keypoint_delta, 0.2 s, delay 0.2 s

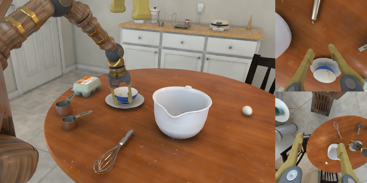R -15 36 431, 0 100 -1, -39 1 92, 100. L -51 441 894, 15 99 2, -97 15 -21, 44. Camera 553, 1 41 91, 100 -3 0

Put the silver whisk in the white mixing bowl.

R500500500501500500501499500 L527507446474497515486507471
